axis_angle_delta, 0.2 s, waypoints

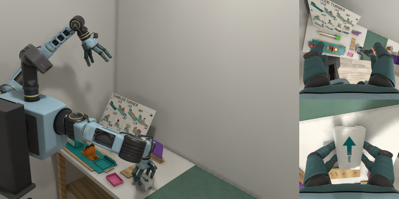R 332 -443 815, 0 0 -100, -90 43 0, 54, tips 19 -35 131, 19 36 131, -19 36 131, -19 -35 131. L 455 -69 1367, 35 -35 -87, -7 -93 36, 112, tips 19 66 131, 19 -66 131, -19 -66 131, -19 66 131. Base. Camera -724 -929 1697, 85 39 -35, 44 -90 7

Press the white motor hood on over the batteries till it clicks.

right position: 0.0 0.0 0.0; gripper: 3.8; thumb: 0.0 2.1 -0.6; index: 0.0 -3.5 -1.1; middle: 0.0 -3.3 -1.0; ring: 0.0 3.1 -1.0
left position: 0.0 0.0 0.0; rotation: -0.75 0.66 0.00 0.1
base: 0.0 0.0 0.0
